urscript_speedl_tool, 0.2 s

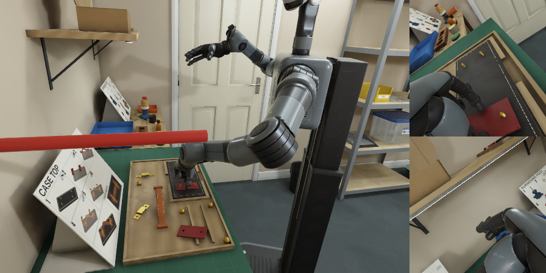R -24 110 1179, -50 40 -77, -82 5 57, 96, tips 17 -13 122, 29 106 123, 6 107 125, -18 107 121. L -50 576 883, 1 100 1, 39 0 -92, 14, tips 16 -29 123, 26 -72 125, 6 -45 64, -13 -42 57. Base. Camera 1440, 2 38 92, 100 -5 0

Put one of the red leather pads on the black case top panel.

speedl(in_tool([0.000, 0.000, 0.000, 0.00, 0.00, 0.00]), a=5) # right
rq_move(0) # right
set_thumb([0.000, 0.000, 0.000]) # right
set_index([0.000, 0.000, 0.000]) # right
set_middle([0.000, 0.000, 0.000]) # right
set_ring([0.000, 0.000, 0.000]) # right
speedl(in_tool([0.000, 0.000, 0.011, 0.00, 0.00, 0.00]), a=5) # left
rq_move(255) # left
set_thumb([0.000, 0.000, 0.000]) # left
set_index([0.000, 0.000, 0.000]) # left
set_middle([0.000, 0.000, 0.000]) # left
set_ring([0.000, 0.000, 0.000]) # left
set_base([0.000, 0.000, 0.00])
